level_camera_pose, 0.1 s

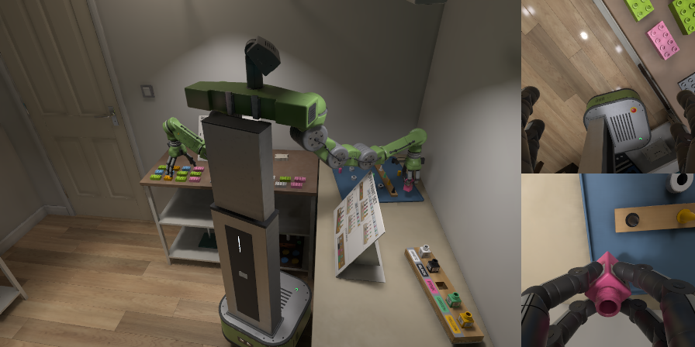R 710 948 1352, 6 100 0, 6 -1 100, 8, tips 19 -12 146, 18 12 146, -18 10 146, -18 -11 146. L -485 896 1497, 0 100 0, 74 0 67, 126, tips 18 74 147, 18 -74 147, -18 -74 147, -18 74 147. Base. Camera 1061, -3 54 84, 100 5 0
R677737588506600500506499600008t500500500i500500500m500500500r500500500 L379724624500600500574500567126t500500500i500500500m500500500r500500500 B500500500

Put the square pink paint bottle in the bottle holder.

R677736588506600500506500600000t499515493i500480490m500477488r500523488
